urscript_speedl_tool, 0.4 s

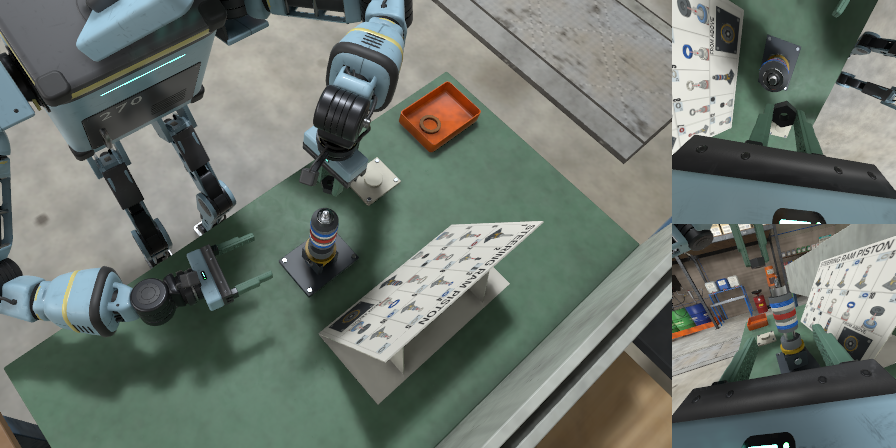R -72 1013 416, 89 0 46, 46 1 -89, 76. L 62 895 522, -1 100 0, -70 -1 71, 29. Camera 1989, 7 90 44, 100 -8 0

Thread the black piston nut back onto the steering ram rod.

speedl(in_tool([0.000, 0.000, 0.000, 0.00, 0.00, 0.00]), a=5) # right
rq_move(78) # right
speedl(in_tool([0.060, -0.053, 0.055, 0.00, 0.00, -0.08]), a=5) # left
rq_move(255) # left
